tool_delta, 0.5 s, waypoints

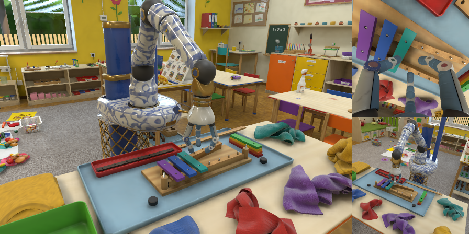R 82 372 735, -1 100 0, 85 1 52, 41, tips 0 -30 147, 23 15 147, -24 14 146. Base. Camera 466, 0 34 94, 100 -1 0

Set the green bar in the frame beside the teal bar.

R524694493500500496501t500501500i502500500m500500500 B500500500
